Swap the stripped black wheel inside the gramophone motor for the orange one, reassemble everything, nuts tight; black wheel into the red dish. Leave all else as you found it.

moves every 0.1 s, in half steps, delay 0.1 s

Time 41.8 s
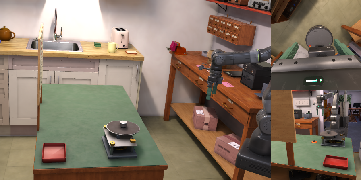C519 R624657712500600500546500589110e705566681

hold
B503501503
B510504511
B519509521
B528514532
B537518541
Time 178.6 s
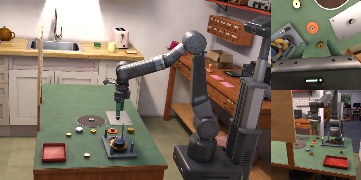C519 R497674659500600500520499598069e577571647

R507478395498508499500
R507484392498510499500
R505490391499510502500
R506502393499510502500
R506518396498510499500
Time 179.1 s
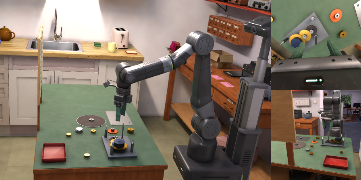C519 R498669629500600501529499596069e581570640

R505540409498508499500
R504560429497506500500
R502560459
R502548486
R503524497
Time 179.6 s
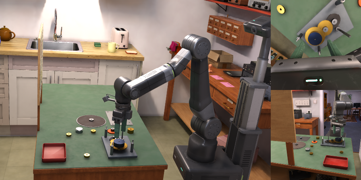C519 R499680607500600500535500594069e575573631

R502506501
hold
hold
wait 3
R500498503
hold
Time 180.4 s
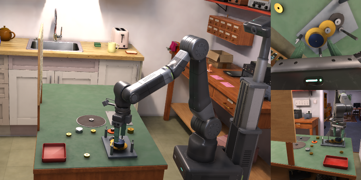C519 R499683607500600499535500594069e573574630

hold
hold
R502512501
R502524501502502501500
R502528501
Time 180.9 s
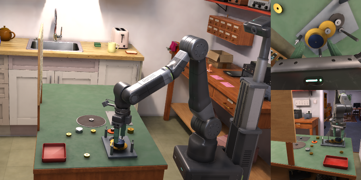C519 R499685607500600500535500594069e573574630

R502524501500500500500
R502520501
R502516501
hold
hold
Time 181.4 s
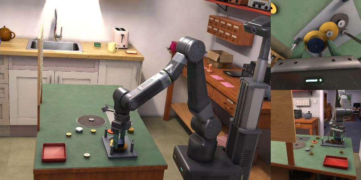C519 R499691607500600500536500593069e569575628

R502498501500500500469
hold
hold
hold
hold
hold
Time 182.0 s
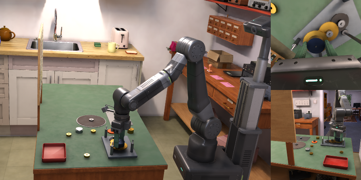C519 R499691607500600500536500593052e569575628

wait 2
R503482500
R503466500
R502458501
R500458503
R486462509
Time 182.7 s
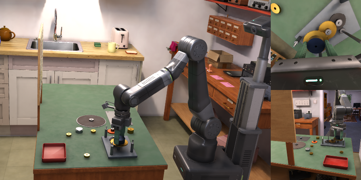C519 R499686607500600500536500593052e572574629

R470470519500502500500
R447486533500504500500
R429502544500506500500
R421516548500506500500
R418524548499506502500
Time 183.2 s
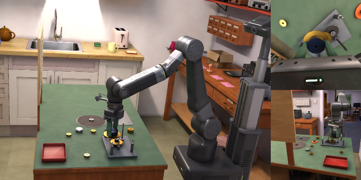C519 R488681614501600500538500592052e566576631

R421530548500506503500
R424534548502506501500
R426540545500506500500
R433542540500506500500
R454540529
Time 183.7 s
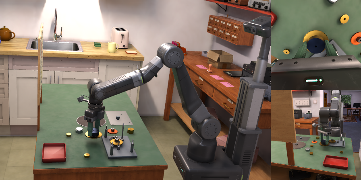C519 R466691627501600500544500590052e546587632

R476534516500502503500
R492524506
R500516503500500500516
R503508500
hold
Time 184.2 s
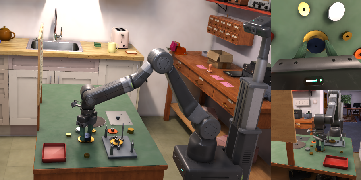C519 R458700631500600500545500589052e538593633

hold
hold
hold
R502478501
R503454500500500500465
R517436496
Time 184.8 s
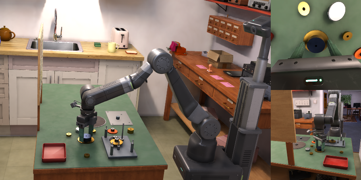C519 R458699631501600500545500589068e538593633

R532428491500502500500
R551426484500504500500
R565430480500506500500
R575438478500506500500
R582446476500506500500
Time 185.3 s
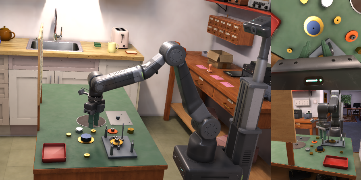C519 R469680628500600500548500588033e553582634

R586456474500506500500
R586468474500508500500
R578494478
R562522480500504497500
R539550489500504497500
